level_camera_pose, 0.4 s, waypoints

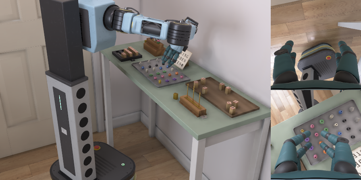R 155 705 1638, -48 88 3, 2 -2 100, 24, tips 19 -20 131, 19 20 131, -19 20 131, -19 -20 131. L -451 1162 1970, 0 100 0, 96 0 30, 112, tips 19 66 131, 19 -66 131, -19 -66 131, -19 66 131. Base. Camera 1626, -1 47 88, 100 1 0
R539676659452588503502498600024t500500500i500500500m500500500r500500500 L387790742500600500596500530112t500500500i500500500m500500500r500500500 B500500500

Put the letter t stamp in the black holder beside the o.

R568677626459588478452500588024
